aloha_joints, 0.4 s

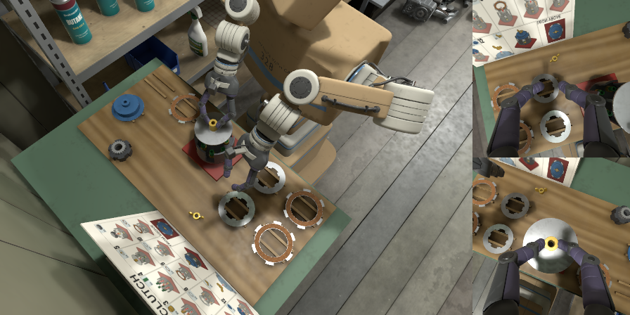R joints 152 -1 -103 99 -61 20 -94, 421 15 184, 49 20 -85, 38 -93 0, 16, tips 0 -17 145, 0 16 146. L joints 149 23 -115 98 -66 20 -115, 506 177 190, 49 -10 -87, -21 -98 -1, 22, tips 0 20 146, 0 -19 147. Torso joints 293. Base. Camera 731 404 970, -32 -30 -90, -72 70 2
[2.600, 0.398, -2.001, 1.715, -1.147, 0.346, -2.008, 0.18, 0.000, 0.020, 0.146, 0.000, -0.019, 0.147, 2.649, -0.016, -1.797, 1.733, -1.057, 0.341, -1.638, 0.13, 0.000, -0.017, 0.145, 0.000, 0.016, 0.146, 0.293, 0.000, 0.000, 0.000]

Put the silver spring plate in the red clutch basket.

[2.600, 0.398, -2.001, 1.714, -1.147, 0.346, -2.008, 0.18, 0.000, 0.020, 0.146, 0.000, -0.019, 0.147, 2.641, -0.020, -1.797, 1.762, -1.055, 0.303, -1.614, 0.01, 0.000, 0.003, 0.136, 0.000, -0.014, 0.131, 0.293, 0.000, 0.000, 0.000]
